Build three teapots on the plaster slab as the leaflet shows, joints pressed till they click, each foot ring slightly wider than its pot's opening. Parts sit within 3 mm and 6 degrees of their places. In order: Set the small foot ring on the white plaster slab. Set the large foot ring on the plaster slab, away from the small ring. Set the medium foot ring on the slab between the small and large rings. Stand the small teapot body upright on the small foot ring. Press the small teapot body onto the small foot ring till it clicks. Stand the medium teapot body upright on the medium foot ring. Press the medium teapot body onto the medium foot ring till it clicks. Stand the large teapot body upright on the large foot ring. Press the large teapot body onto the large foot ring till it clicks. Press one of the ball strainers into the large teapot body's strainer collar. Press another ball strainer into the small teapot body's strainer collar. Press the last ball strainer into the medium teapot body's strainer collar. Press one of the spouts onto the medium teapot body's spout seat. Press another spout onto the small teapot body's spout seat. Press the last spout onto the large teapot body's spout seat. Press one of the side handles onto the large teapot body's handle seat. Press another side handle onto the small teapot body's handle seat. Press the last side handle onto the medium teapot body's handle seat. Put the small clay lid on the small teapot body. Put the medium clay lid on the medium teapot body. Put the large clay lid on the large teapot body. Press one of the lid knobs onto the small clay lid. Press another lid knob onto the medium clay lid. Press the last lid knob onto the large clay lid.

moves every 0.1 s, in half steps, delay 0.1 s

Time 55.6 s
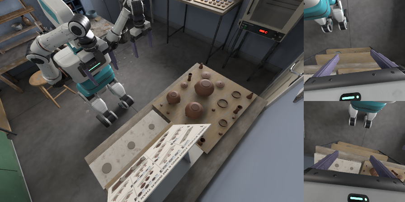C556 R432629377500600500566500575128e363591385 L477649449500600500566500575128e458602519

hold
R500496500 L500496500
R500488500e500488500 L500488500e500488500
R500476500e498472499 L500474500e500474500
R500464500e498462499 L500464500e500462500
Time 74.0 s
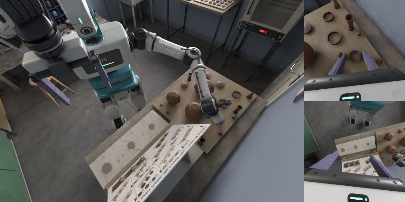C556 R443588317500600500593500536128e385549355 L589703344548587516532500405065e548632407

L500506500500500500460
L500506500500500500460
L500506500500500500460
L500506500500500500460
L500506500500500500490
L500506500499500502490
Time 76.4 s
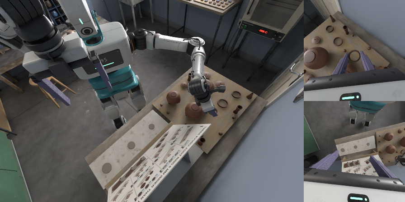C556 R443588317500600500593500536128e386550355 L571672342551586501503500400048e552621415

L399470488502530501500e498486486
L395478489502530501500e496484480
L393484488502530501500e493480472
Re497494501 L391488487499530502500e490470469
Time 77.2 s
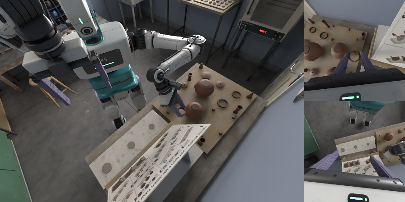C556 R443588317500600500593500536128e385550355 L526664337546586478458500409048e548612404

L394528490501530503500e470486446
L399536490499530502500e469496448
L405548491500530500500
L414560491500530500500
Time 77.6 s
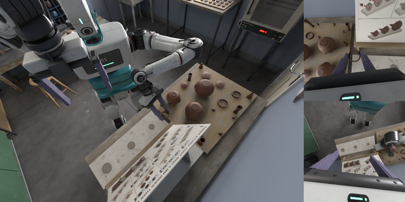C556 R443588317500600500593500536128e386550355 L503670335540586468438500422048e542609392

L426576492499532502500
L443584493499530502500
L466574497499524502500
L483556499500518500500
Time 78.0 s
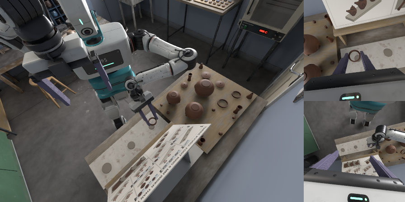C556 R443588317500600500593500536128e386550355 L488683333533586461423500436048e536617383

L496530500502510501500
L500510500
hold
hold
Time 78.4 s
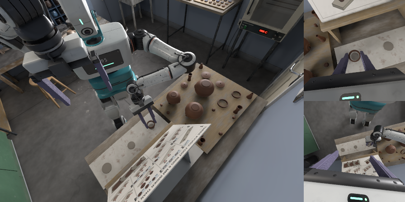C556 R443588317500600500593500536128e386550355 L485693333528586458417500445048e536621384

L501512498502500496500
L500524496504500491500
L499526497505500489500
L497522496503500493500
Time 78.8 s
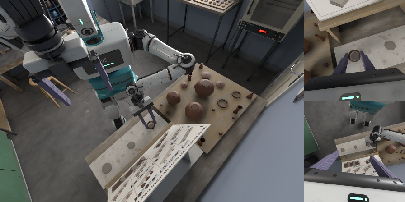C556 R443588317500600500593500536128e386550355 L485696333531586460417504445048e534622382

L500516500502500496500
L502508501
L504504502
L505504503499500502500
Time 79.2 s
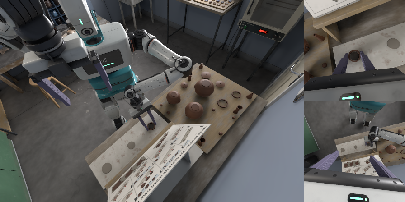C556 R443588317500600500593500536128e386550355 L485699332534586461417508445048e532624380

L503504504497500507500
L502504501493500510500
L500504500494500508500
L500506500497500505500
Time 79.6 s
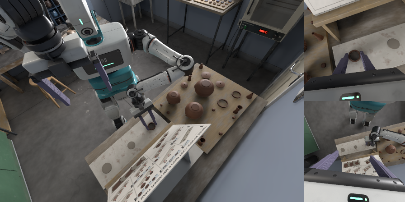C556 R443588317500600500593500536128e386550355 L485700333530586459417502445048e535625383

hold
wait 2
L500502500
L501500498500500500511
hold
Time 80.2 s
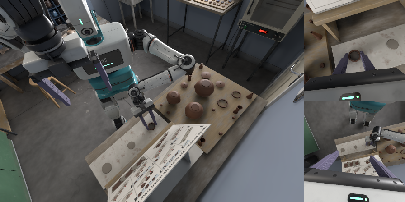C556 R443588317500600500593500536128e386550355 L485700333528586458417500445048e536625384

hold
hold
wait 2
L499492502
L496484503
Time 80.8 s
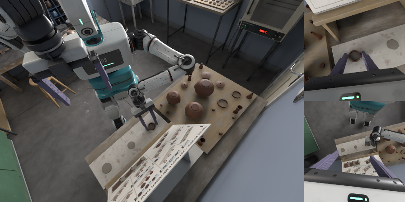C556 R443588317500600500593500536128e386550355 L485700333528586458417500445059e536625384

L496474505
L497462507500498500524
L507436514500490500500
L522412519500480500500e508450506
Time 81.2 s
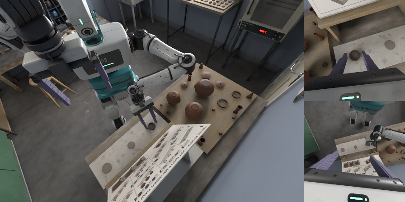C556 R443588317500600500593500536128e386550355 L485695334528586458417500444059e536622384

L546408524500472500500e519446525
Re498498499 L568418525500468500500e528454540
L582434527502466501500
L593446528503466499500
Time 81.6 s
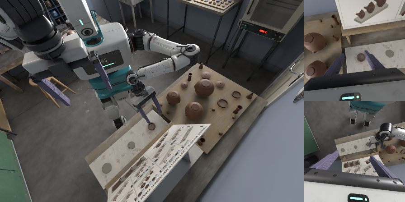C556 R443588317500600500593500536128e386551355 L494676339535586463429499430083e540612389

L599458529501466498500
L604466528500466500500
L605474529500466500500
L605480529501466498500
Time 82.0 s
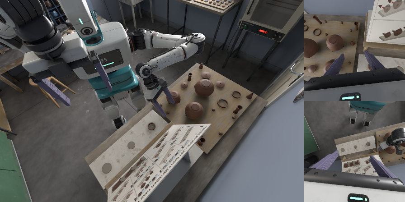C556 R443588317500600500593500536128e385550355 L515666345543587474449499414083e548608405

L606486528501466498500
L608492528501466498500
L608498528501466498500e510502553
L607502530501466498500e507500547
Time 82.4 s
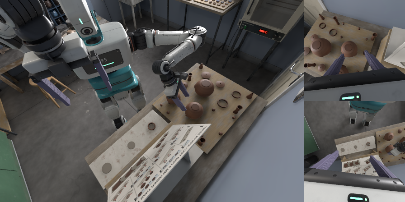C556 R443588317500600500593500536128e385550355 L538663351548587486473500404083e553610419

L606506528498466499500
L605512527498466499500
L604520528501466498500
L602524528501466498500
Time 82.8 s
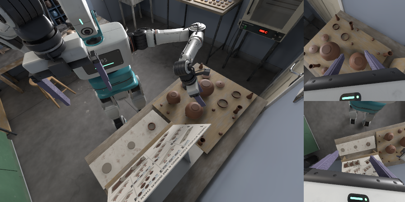C556 R443588317500600500593500536128e386550355 L562664358549587499498500400083e554611429

L600532527501466498500
L598538526499468497500
L592550525498468499500
L586558525498468499500e500508482
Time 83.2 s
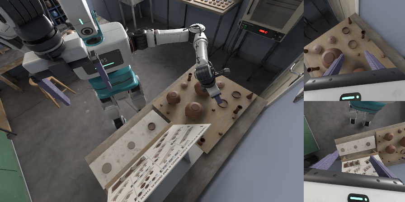C556 R443588317500600500593500536128e386550355 L584671364548587512524500403083e554614431

L572572520501468498500
L559580516499468497500
L537574511498474499500
L517558506498482499500
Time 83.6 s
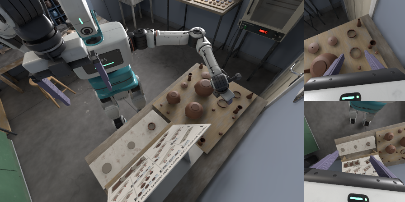C556 R443588317500600500593500536128e385550355 L600686370544587524548501412083e554617426

L504532502
L500510500500498500500
hold
L499500497
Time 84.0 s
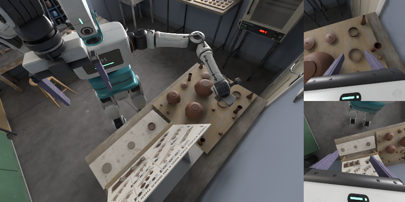C556 R443588317500600500593500536128e385550355 L603693371542587528555500417083e553619423

L499504497
L503518499498500499500
L508532502
L510538502
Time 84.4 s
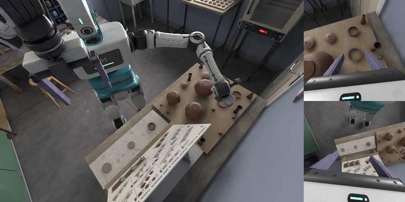C556 R443588317500600500593500536128e385550355 L603695371542587527555500417083e553620422

L507532503
L505524503
L504514502
L502510501
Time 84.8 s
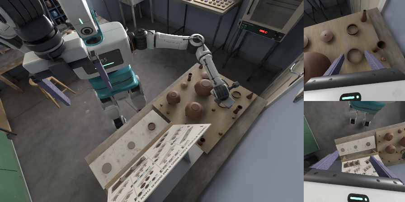C556 R443588317500600500593500536128e385550355 L605702371542587527555500417083e553623421

L500508500
L500506500
hold
hold
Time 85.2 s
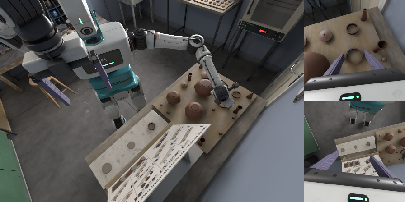C556 R443588317500600500593500536128e385550355 L605703371542587527555500417083e553623421

L500504500500500500460
L500504500498500499460
L500504500498500499460
hold
L501504498498500499460
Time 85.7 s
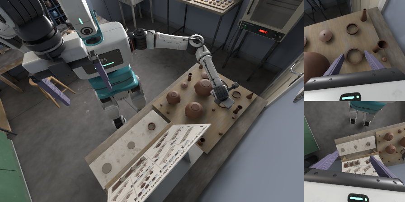C556 R443588317500600500593500536128e385550355 L605703371542586527555500416083e553623421

L501504498498500499490
L501504498498500499490
L501504498500500500490
hold
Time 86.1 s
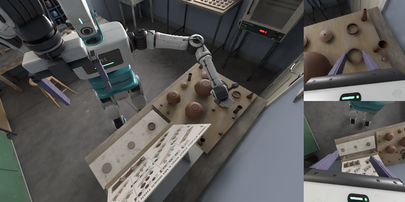C556 R443588317500600500593500536128e385550355 L605703372542586528555500417064e553623421

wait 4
L500496500
L500486500
L500474500
L496466498500502500500
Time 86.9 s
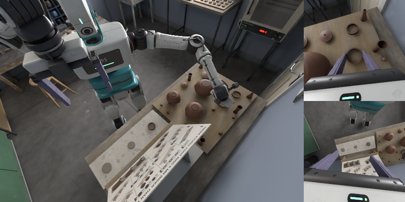C556 R443588317500600500593500536128e385550355 L605702371542586528555500417064e553623421

L482440496502510501500
L463416489502520501500e506466534
L440416487500526500500e507466541
L421430485500530500500
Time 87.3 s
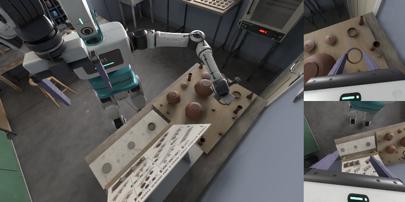C556 R443588317500600500593500536128e385550355 L601689370544586524548500412064e554618426

L410444480502532501500
L403452477502534501500
L399462475502534501500
L398466472502534501500
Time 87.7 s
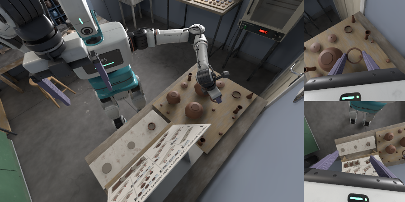C556 R443588317500600500593500536128e385550355 L582676366549586512525499403064e554614432

L395472469501534503500
L394476466501532503500e498486471
L393480465502532501500e496486456
L393482464502534501500e494486451
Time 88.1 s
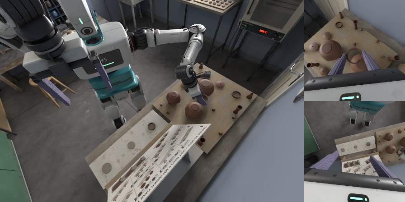C556 R443588317500600500593500536128e385550355 L559669359551586500500500400064e554612429

L393484459499534502500e490484445
L393488459499534502500
L395490455500534500500
L396492454502534501500
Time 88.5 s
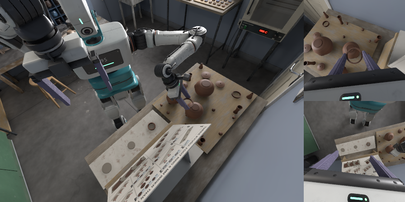C556 R443588317500600500593500536128e386550355 L536665351549586487474500403064e552609416

L395492451501534503500e472478427
L396494449499534502500e463466428
L398496448499534502500e460472430
L399500446499534502500e455486431
